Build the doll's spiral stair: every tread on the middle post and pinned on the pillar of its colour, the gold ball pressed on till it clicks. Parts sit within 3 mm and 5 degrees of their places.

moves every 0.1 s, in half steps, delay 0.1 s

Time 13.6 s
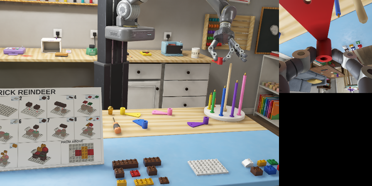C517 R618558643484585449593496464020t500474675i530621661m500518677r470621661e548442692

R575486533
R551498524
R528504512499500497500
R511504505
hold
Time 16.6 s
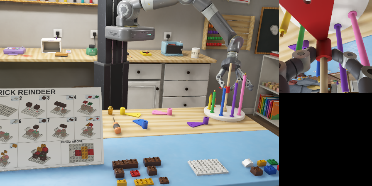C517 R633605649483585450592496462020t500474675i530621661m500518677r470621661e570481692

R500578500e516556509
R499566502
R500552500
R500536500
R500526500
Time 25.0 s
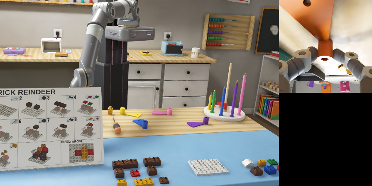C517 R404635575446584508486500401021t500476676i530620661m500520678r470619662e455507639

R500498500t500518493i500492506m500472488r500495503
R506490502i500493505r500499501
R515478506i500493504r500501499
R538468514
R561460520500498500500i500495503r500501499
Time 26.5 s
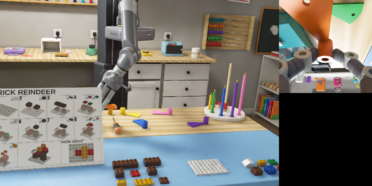C517 R457610592446584501498499400020t500477675i530598675m500520677r470602674e486467642

R610462528500488500500i500497501r500498501
R610462528500486500500
R607462529503484499500
R608464527503484499500e553470527
R609464525502484501500
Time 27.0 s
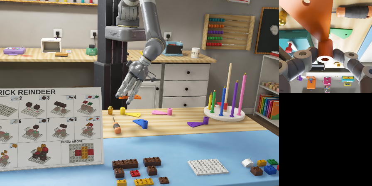C517 R490598600446584493512500401020t500477675i530595676m500520677r470599675e504455650

R611462526500482500500
R608462527500480500500
R608462527500478500500
R606464526502476501500
R609464525503474499500
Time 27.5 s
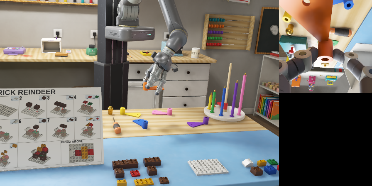C517 R521588608449584483531499405020t500477675i530595676m500520677r470599675e516448659

R607464525501474498500
R607462525500472500500
R608462527500470500500
R607462529500468500500
R605462528500466500500
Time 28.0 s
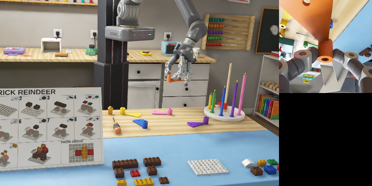C517 R551578614455584470556500417020t500477675i530595676m500520677r470599675e526444667

R607464529501464498500
R607464531501462498500
R606464533500460500500
R602464536500458500500
R602466537501456498500
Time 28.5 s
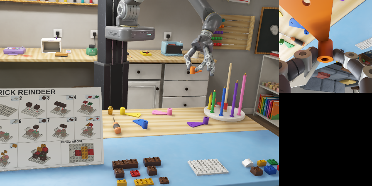C517 R581567623469584456582500442020t500477675i530595676m500520677r470599675e532442674

R603466540501454498500
R602468542500450500500
R599470547500450500500
R598472551501450498500
R594476556501450498500
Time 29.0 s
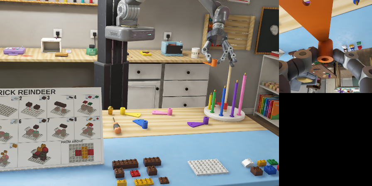C517 R609559635491585448599501485020t500477675i530595676m500520677r470599675e536441678

R586482557501450498500
R574488551501458498500
R557494544501468498500
R538502532500478500500
R520508519500486500500
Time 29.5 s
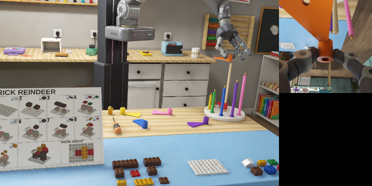C517 R630555649512585449597500523020t500477675i530595676m500520677r470599675e539443679

R508506508
hold
R500498500
hold
hold
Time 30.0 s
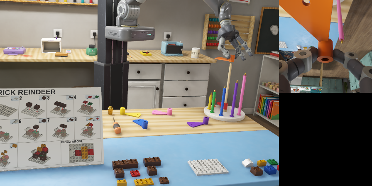C517 R632556650514585449596500527020t500477675i530595676m500520677r470599675e539443679

R498500499
hold
R498500499
R498500499
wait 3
R498504499
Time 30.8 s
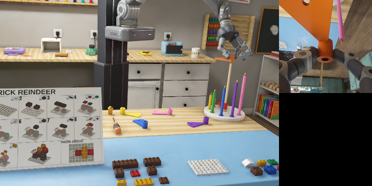C517 R632556650514585449596500527020t500477675i530595676m500520677r470599675e539443679

R496512498501502498500
R498516499
R500518500
R500528500
R498540499
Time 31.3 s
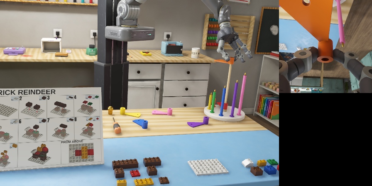C517 R631560650514585450597499526020t500477675i530595676m500520677r470599675e540445678

R499560497
R500578500
R500588500
R500590500
R497590501
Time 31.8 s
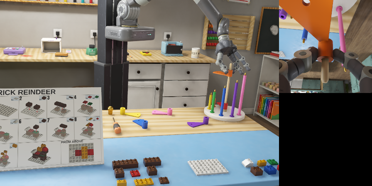C517 R631582650514585450597500526020t500477675i530595676m500520677r470599675e549457676

R497590501
R500590500
R498588499
R498580499
R498570499
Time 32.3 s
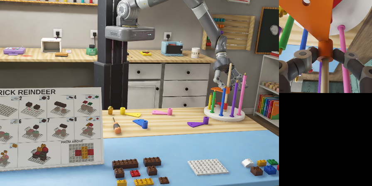C517 R631604650514585450597500526020t500477675i530594676m500520677r470599675e555470675

R498552499
R500534500
R500524500
R498520499
R500510500
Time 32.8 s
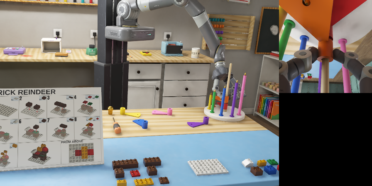C517 R631616650514585450597499526020t500477675i530594676m500520677r470599675e560481675

hold
hold
R498500499
hold
Rt500509497m500485495
R499498502t500499500m500499500
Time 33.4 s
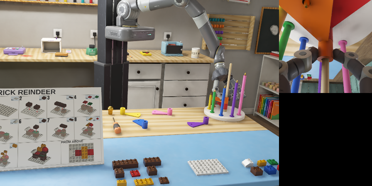C517 R631617650514585450597499526020t500477675i530594676m500520677r470599675e560481675

Rt500498500m500501500
R499498502t500497500m500502500
R498492504t500497500m500503500
R497484507t500492500i500509496m500508500r500507496
R491470516t500488500i500517491m500514500r500515491
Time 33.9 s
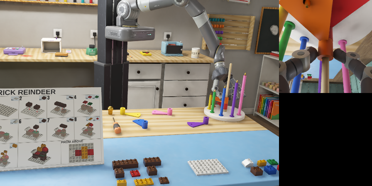C517 R631615651514585450597499526030t500472676i530596676m500525678r470600674e560479675

R485452529i500520488m500511500r500515490e485454504
R471436537502502501500t500493500i500516489r500513491
R454428541500504500500i500514490r500510492
R437432540500508500500i500510492m500501500r500509492
R420448533499512502500r500505495
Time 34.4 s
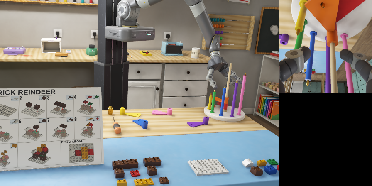C517 R621598661514585450597498524051t500462676i530622660m500536678r470619662e553461678

R406468520499518502500
R395488511502524501500i500502499r500505496e472458505
R387504504502530501500e477472499
R385516498500534500500e486484498
R389524495498536499500r500504496e493496495
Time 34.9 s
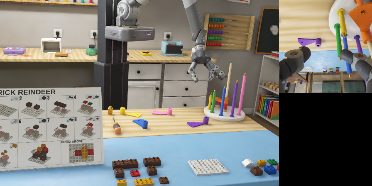C517 R592596663503585448600497501051t500462676i530624658m500536678r470622659e547450680

R390530492500540500500
R393534486500544500500i500502498
R393538484500546500500r500504496
R395540485500548500500
R399538482498550499500e497526472
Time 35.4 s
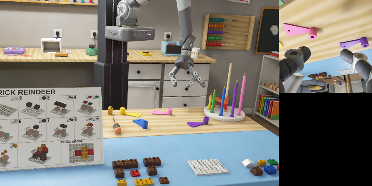C517 R562605660483585451592495460051t500462676i530623659m500536678r470621660e546453676

R401536481497552501500i500503497e493528466
R407534479498554499500e487528464
R414532478498554499500e481524463
R417528475498552499500
R422526475498552499500
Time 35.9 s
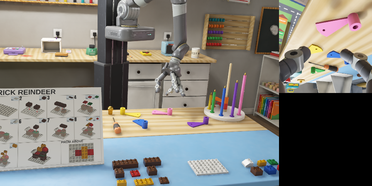C517 R539614655463585461565493424051t500462676i530622659m500536678r470621660e543459669

R425524472498554499500
R428520471498554499500
R430518470498552499500
R434516467497552501500
R436514466497552501500
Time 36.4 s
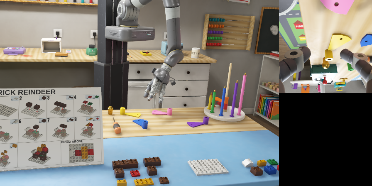C517 R516620647448584485514491401051t500462676i530622659m500536678r470621660e531465656

R438512462497552501500
R441510461497552501500
R443510460498552499500
R443510460497552501500
R446508459499554502500
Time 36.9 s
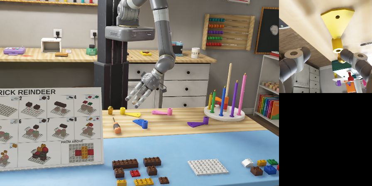C517 R500623637446584510464488407051t500462676i530622659m500536678r470621660e514471645

R451510461499554502500
R457512468497550501500e427530473
R463516475497548501500e413536473
R472516484499542502500e417536480
R481514494499530502500e440530487
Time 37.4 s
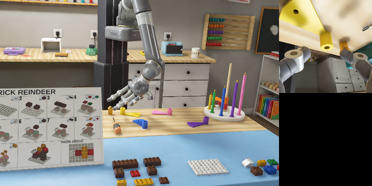C517 R489627629455583533426487434051t500462676i530622659m500536678r470621660e492480638

R491508500499516502500e464518493
hold
hold
R500502500
hold
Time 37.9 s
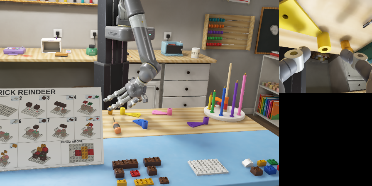C517 R488628629457583536422486440051t500462676i530622659m500536678r470621660e488482637

R498506504t500505500i500502498m500495500r500503497
R492514508e476516496
R489524510m500495500e467524495
R486528512t500505500m500495500e480522496
R489524510t500505500m500495500e492512499
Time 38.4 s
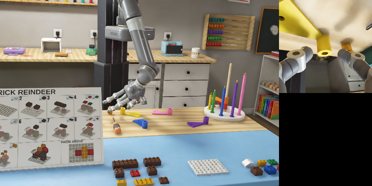C517 R486633631457583536422486439041t500467676i530621660m500531678r470620661e483487636

R493514506t500505500m500495500e496510498
R496508505t500505500m500495500e498506499
Rt500505500m500495500
R500500500t500504500m500495500
Rt500504500m500495500
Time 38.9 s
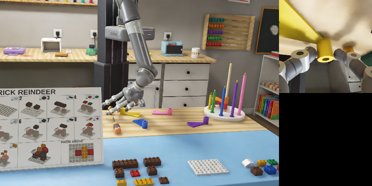C517 R485635632457583536422486439026t500474676i530621660m500523678r470620661e483488636

Rt500500501m500499500
Rt500506498i500502498m500489496r500503498
Rt500514495i500498501m500479491r500499501
Rt500519492i500494505m500472487r500495504
Ri500493505r500492506
Rt500519493i500494504r500492506
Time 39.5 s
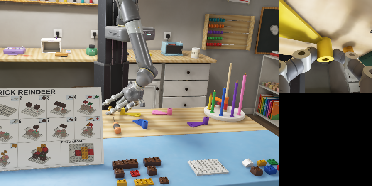C517 R485635632457583536422486439022t500475675i530615665m500520677r470618663e483488636

Ri500496503m500474489r500492506
Ri500499500r500492505
Ri500501499r500493505
R502500501
Ri500495503r500496502
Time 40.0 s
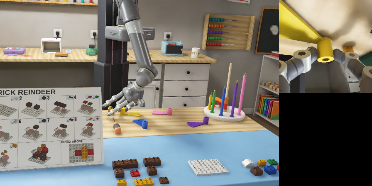C517 R485635632457583536422486439021t500476675i530608670m500520677r470607671e483488636

Rr500501499
Rr500501499
Ri500497501r500498501
R500498500
R504492502500494500500i500498501r500496502
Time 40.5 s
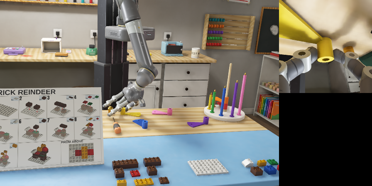C517 R485635632457583536422486439021t500476675i530601674m500520677r470604673e483488636

R510482502500486500500i500495502r500497502
R528472506500474500500
R550464511500462500500
R573460517500452500500i500497501r500500499
R592456520500448500500
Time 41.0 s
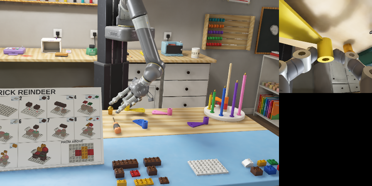C517 R495627634449583522442486420021t500476675i530596676m500520677r470601674e494480638

R600454526502446501500r500500499
R603454529502446501500r500496502
R604452532500446500500r500494503
R604448532500446500500
R600444535501448503500
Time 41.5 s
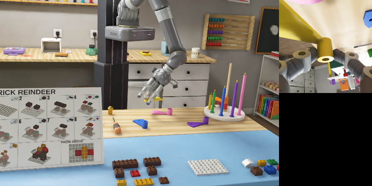C517 R521615641445583497485486402021t500476675i530594676m500520677r470597676e512471645

R599442534502448501500
R596440535502448501500
R592438533500448500500
R593434532500446500500e531458544
R590432533500446500500e522462540
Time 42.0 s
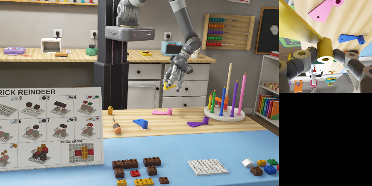C517 R550596650454583468540487409021t500476675i530594676m500520677r470595676e529456660

R590430528499446502500e516462538
R589430526501448503500
R591430522502446501500
R591432517500446500500
R590434513500446500500
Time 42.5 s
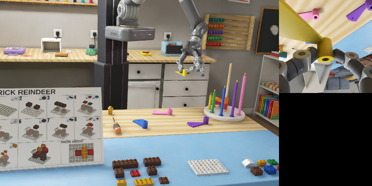C517 R576577657476583449580488441021t500476675i530594676m500520677r470595676e531446669

R592436509500446500500
R593440501500446500500e482488501
R596444496500446500500e481496489
R598450490500446500500e481504483
R602454485498446499500e484514476
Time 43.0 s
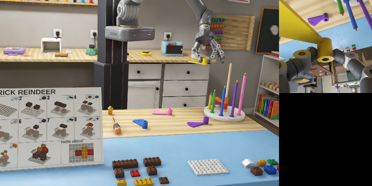C517 R600562657500583444598489484021t500476675i530594676m500520677r470595676e528443670

R603466479499446497500
R601476474501448498500
R586488472501456498500
R568498475501464498500
R545506482501474498500
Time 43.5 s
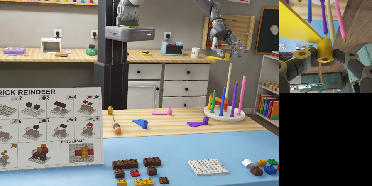C517 R628555651527583450594489532021t500476675i530594676m500520677r470595676e526452661

R524510489499482497500e494526478
R509510495
hold
hold
hold
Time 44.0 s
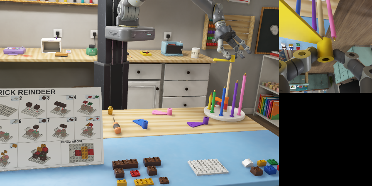C517 R632556650532582452591488540021t500476675i530594676m500520677r470595676e525455658

hold
hold
R498504499501500503500
R498508499503500503500m500475490
R498512499503502503500
R499516497
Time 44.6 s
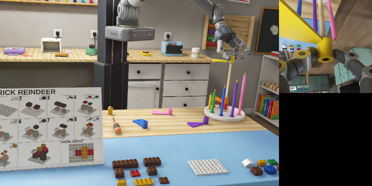C517 R631558649530583453591489539021t500476675i530594676m500520677r470595676e526456658

R500518500
R500524500
R498540499
R500560500e514538487
R502574501e518548484
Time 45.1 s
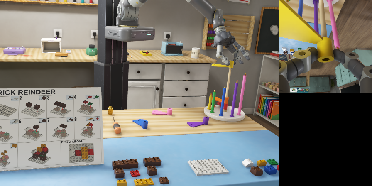C517 R631566649529583453592490539021t500476675i530594676m500521677r470595676e528459657

R500582500e522552485
R500582500e521552487
R500582500e522554490
R500584500e521556492
R500580500e518556493
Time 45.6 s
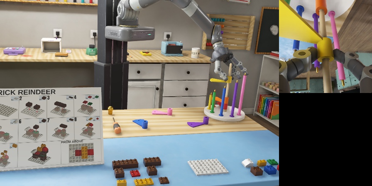C517 R631591649529584453592490539021t500476675i530594676m500520677r470595676e535477653

R497572501e514552493
R498558499
R500542500
R499530502
R500522500
